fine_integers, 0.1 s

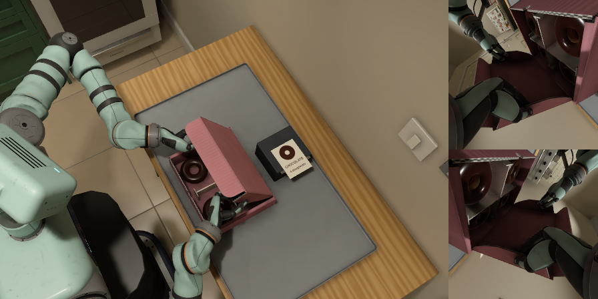R 468 -105 160, 97 -15 -21, 18 98 12, 0, tips 12 32 103, 18 42 105, 3 44 104. L 468 116 158, 96 14 -23, -17 98 -11, 0, tips 12 -31 104, 16 -41 104, 4 -43 104. Base. Camera 247 -360 1192, 22 35 -91, 87 -50 1
46750,-10454,15959,2496,17698,-179,0,1211,3203,10341,1765,4186,10481,349,4395,10379,46779,11580,15803,-2346,17842,222,0,1171,-3127,10385,1629,-4138,10376,406,-4285,10429,0,0,0

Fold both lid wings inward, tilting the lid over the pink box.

45140,-10361,13100,2435,16468,106,0,1525,5025,9572,1662,3086,9982,305,4239,10277,45211,11495,13057,-2299,16486,-244,0,1473,-4838,9687,1682,-3403,9979,424,-3792,10150,-1,-8,-2
